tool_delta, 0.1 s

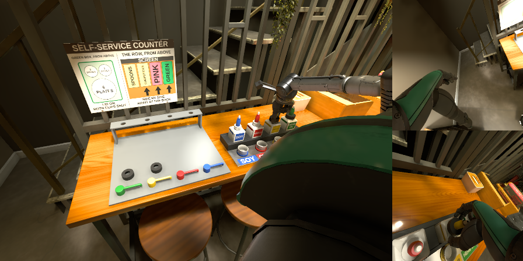R 367 412 666, 1 100 0, 52 -1 85, 48, tips 14 15 124, 24 77 126, 6 77 126, -9 40 62, -22 40 56. L -492 -13 -126, 0 100 0, 71 0 -71, 96, tips 15 12 123, 21 -106 124, 4 -106 125, -13 -107 122, -28 -104 102. Base. Head -45 36. Camera 525, 0 59 81, 100 -1 0

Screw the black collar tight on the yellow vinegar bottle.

R500500499500501459499t501501500i500501500m500501500r500500502l501499502 L500499500 B500500500
